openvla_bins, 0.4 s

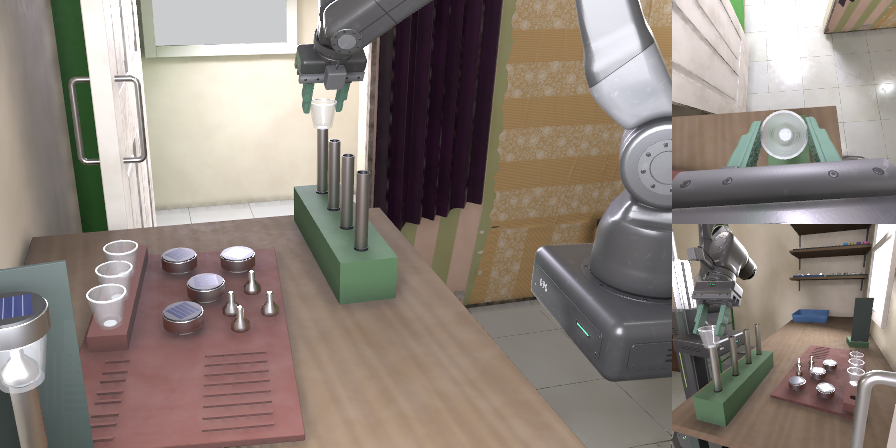R -24 -213 1247, -15 58 80, 96 -9 25, 48. Camera 527, 1 -92 -39

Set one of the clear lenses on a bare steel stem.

128 128 128 128 128 128 142
